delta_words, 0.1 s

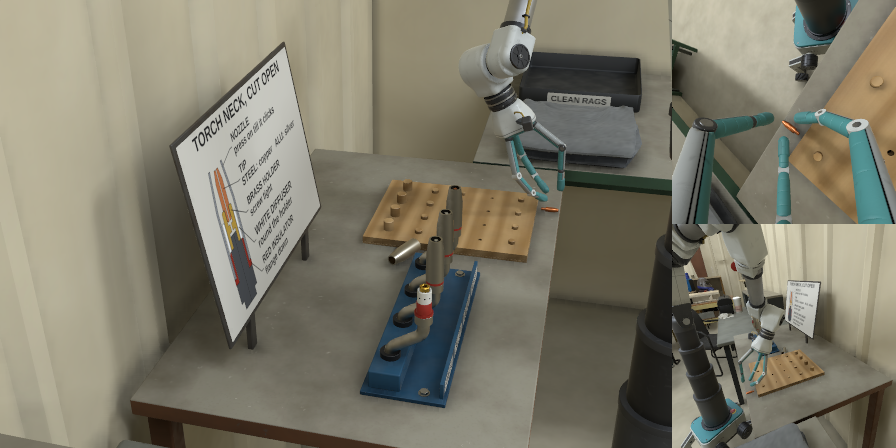R 411 813 1612, 48 87 -14, -83 50 23, 30, tips 0 -22 200, 18 11 200, -19 11 199. Base. Camera 869, -1 48 88, 100 2 0

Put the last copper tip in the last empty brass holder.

R right 2 down 6 near 1 tipaway 0t500500500i501500500m500501500 B500500500
